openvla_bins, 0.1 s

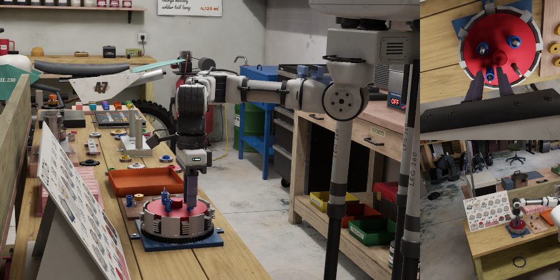R -45 133 1336, -2 98 21, -24 -21 95, 26. Base. Camera 511, 2 -98 -22

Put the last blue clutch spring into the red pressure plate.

128 124 127 128 130 128 72 128 128 128
